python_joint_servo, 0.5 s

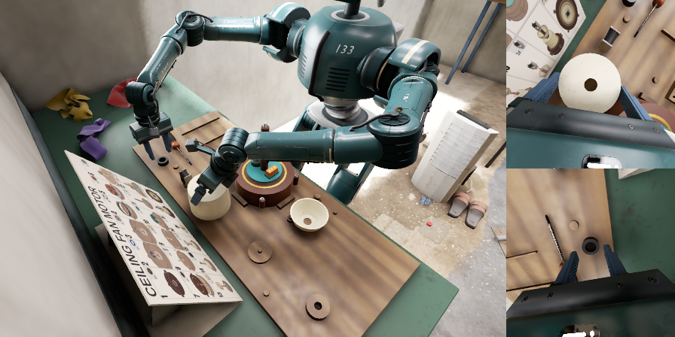R joints 99 35 -114 70 -76 74 -57, 570 -253 883, 0 1 -100, 100 -3 0, 47. L joints 96 22 -106 82 -74 50 -17, 549 -1 914, 16 -44 -88, -95 -32 -1, 107. Torso joints 361. Base. Camera 784 460 1485, -46 -54 -71, -75 66 -1
right.servo_j([1.721, 0.610, -1.996, 1.222, -1.321, 1.294, -0.991])
right.gripper.move(0.047)
left.servo_j([1.678, 0.387, -1.856, 1.425, -1.298, 0.870, -0.297])
left.gripper.move(0.107)
torso.move(0.361)
base.move(0.000, 0.000, 0.000)

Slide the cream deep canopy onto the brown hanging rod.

right.servo_j([1.722, 0.610, -1.996, 1.223, -1.322, 1.294, -0.991])
left.servo_j([1.744, 0.403, -1.820, 1.452, -1.266, 0.935, -0.275])
left.gripper.move(0.102)
